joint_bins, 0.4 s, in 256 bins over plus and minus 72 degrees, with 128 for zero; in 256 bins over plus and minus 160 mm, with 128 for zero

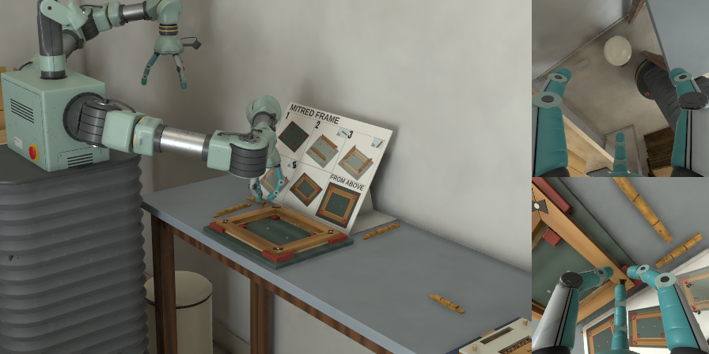R joints 75 54 -72 106 -138 121 170, 477 -308 68, 0 1 -100, 95 32 1, 25, tips 0 -20 146, 17 10 147, -18 10 146. L joints 119 38 -100 85 -112 125 -87, 520 234 293, 0 1 -100, 0 -100 -1, 142, tips 0 82 147, 71 -41 147, -71 -41 147. Torso joints 321. Base. Camera -786 -1912 816, 59 74 -32, 78 -62 1

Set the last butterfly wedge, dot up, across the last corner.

128 129 128 128 128 127 128 45 128 128 128 128 128 128 128 128 128 128 127 128 128 128 128 129 255 128 128 128 128 128 128 128 128 128 128 131 198 135
